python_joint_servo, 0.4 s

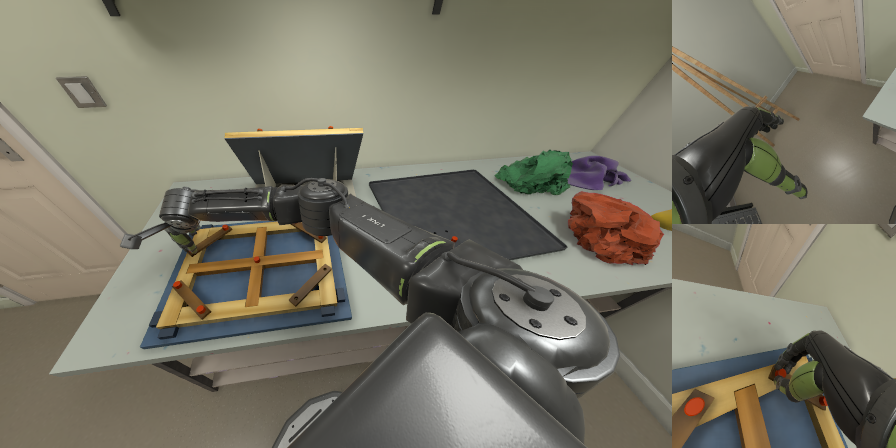R joints 78 6 -85 57 53 -57 44, 648 25 57, 1 1 -100, 97 26 1, 7, tips 14 36 123, 23 56 124, 6 58 124, -11 43 56, -22 41 51. L joints 34 114 10 113 99 -100 52, 296 450 421, 0 0 -100, -82 -57 0, 96, tips 15 12 123, 21 -106 124, 4 -106 125, -13 -107 122, -28 -104 102. Torso joints 378. Base. Head -38 45. Camera 82 -48 550, 56 -44 -71, -62 -78 0
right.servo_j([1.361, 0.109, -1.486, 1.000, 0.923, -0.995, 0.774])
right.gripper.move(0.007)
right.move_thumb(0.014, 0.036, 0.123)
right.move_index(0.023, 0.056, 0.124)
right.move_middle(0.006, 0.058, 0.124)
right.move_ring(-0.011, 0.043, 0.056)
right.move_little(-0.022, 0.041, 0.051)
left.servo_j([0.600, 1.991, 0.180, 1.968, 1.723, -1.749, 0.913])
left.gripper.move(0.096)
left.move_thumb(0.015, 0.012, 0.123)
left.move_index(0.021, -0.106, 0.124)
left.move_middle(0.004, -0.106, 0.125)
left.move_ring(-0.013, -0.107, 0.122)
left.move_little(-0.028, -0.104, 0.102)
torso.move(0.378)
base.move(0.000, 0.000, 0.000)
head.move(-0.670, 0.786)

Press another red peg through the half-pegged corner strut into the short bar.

right.servo_j([1.358, 0.110, -1.486, 1.002, 0.926, -1.006, 0.771])
right.gripper.move(0.006)
right.move_thumb(0.014, 0.034, 0.123)
right.move_index(0.023, 0.057, 0.124)
right.move_middle(0.006, 0.059, 0.124)
right.move_ring(-0.010, 0.042, 0.056)
right.move_little(-0.021, 0.041, 0.051)
left.servo_j([0.597, 1.993, 0.182, 1.966, 1.724, -1.748, 0.912])
